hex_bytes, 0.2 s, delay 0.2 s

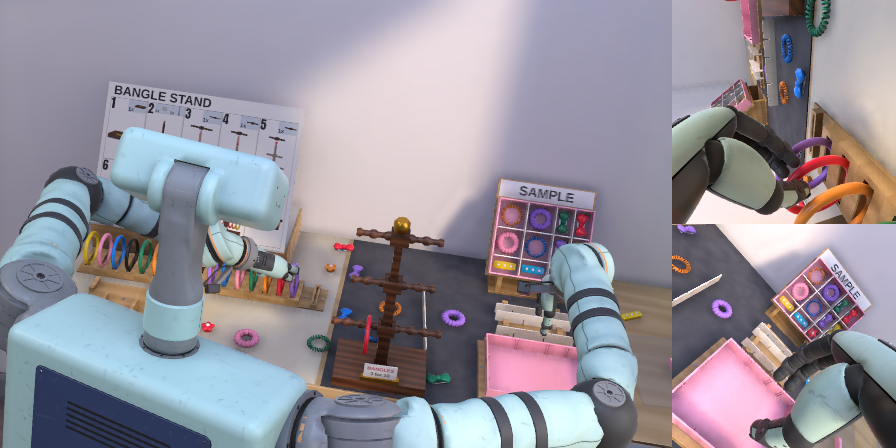R 432 868 1117, 0 100 0, 14 0 99, 38, tips 12 14 104, 18 65 106, 3 65 105. L -24 1002 1375, 18 70 69, -98 6 20, 13, tips 13 -27 105, 18 -52 105, 4 -52 105. Base. Camera 1801, 5 53 84, 100 -9 0

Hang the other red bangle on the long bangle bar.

8008008008008008008678008008008008008008008008008017FF806800800800D84800800800800800800800800800800800800
